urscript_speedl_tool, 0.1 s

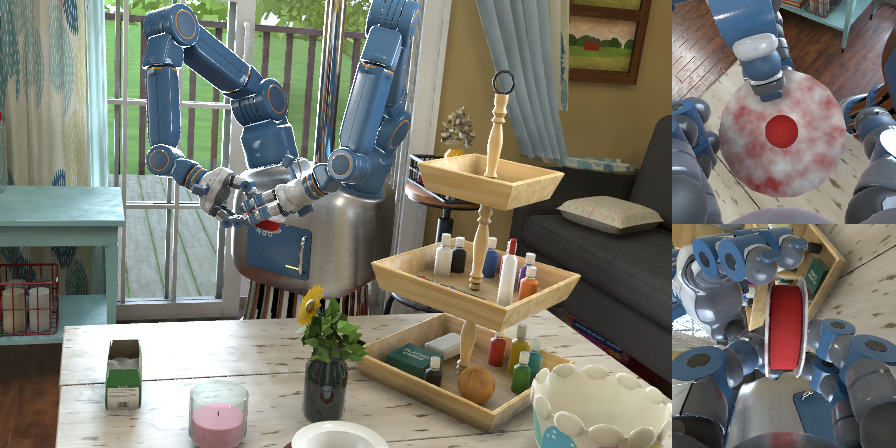R -157 444 1653, 89 34 -32, -36 93 1, 22, tips 0 -22 116, 15 22 118, -15 22 118. L -109 445 1638, -75 59 31, 49 18 85, 104, tips 0 64 116, 15 -62 118, -15 -63 117. Camera 743, 2 27 96, 100 -8 0

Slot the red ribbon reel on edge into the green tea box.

speedl(in_tool([0.002, 0.000, -0.039, 0.00, 0.00, 0.00]), a=5) # right
rq_move(238) # right
set_thumb([0.000, 0.000, 0.000]) # right
set_index([0.000, 0.000, 0.000]) # right
set_middle([0.000, 0.000, 0.000]) # right
speedl(in_tool([0.003, 0.003, -0.082, 0.00, 0.00, 0.00]), a=5) # left
rq_move(22) # left
set_thumb([0.000, 0.000, 0.000]) # left
set_index([0.000, 0.000, 0.000]) # left
set_middle([0.000, 0.000, 0.000]) # left
